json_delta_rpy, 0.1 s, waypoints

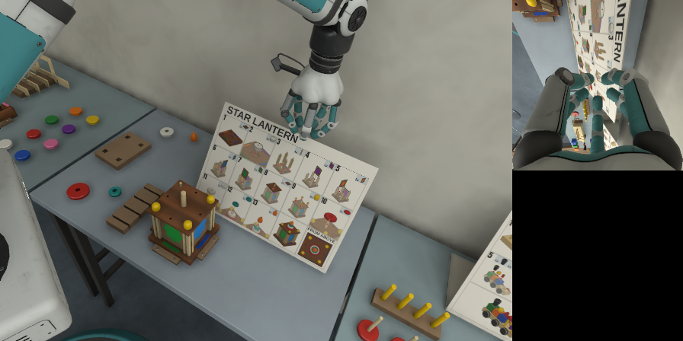R 695 20 324, 0 0 -100, 85 -53 0, 30, tips 0 -23 147, 22 -7 146, 14 18 147, -13 18 147, -22 -7 146. Base. Camera 214 -346 755, 50 51 -70, 79 -59 13

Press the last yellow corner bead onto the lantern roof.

{"arm": {"position": {"x": -2.7, "y": 1.7, "z": 1.5}, "rotation": {"roll": 0.0, "pitch": 0.1, "yaw": 0.1}, "thumb": {"thumb_x": 0.0, "thumb_y": -0.1, "thumb_z": 0.0}, "index": {"index_x": 0.1, "index_y": -0.1, "index_z": 0.0}, "middle": {"middle_x": -0.5, "middle_y": -0.4, "middle_z": -0.1}, "ring": {"ring_x": 0.5, "ring_y": -0.6, "ring_z": -0.1}, "little": {"little_x": 0.1, "little_y": -0.3, "little_z": 0.0}}, "base": {"forward": 17.2, "left": -12.7, "turn_left": 0.0}}
